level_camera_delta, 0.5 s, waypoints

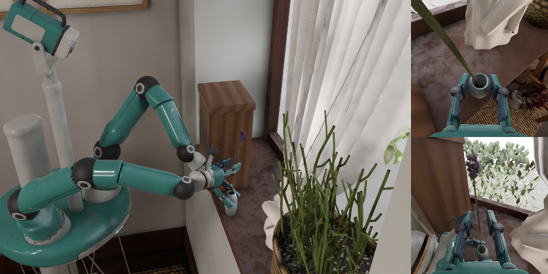R 90 802 1166, 67 14 73, 73 0 -68, 30. L 95 948 1163, 69 64 -33, -43 0 -90, 42. Camera 1011, 0 51 86, 100 0 0

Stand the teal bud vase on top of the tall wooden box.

R443488437502501499500 L500495500500500500490
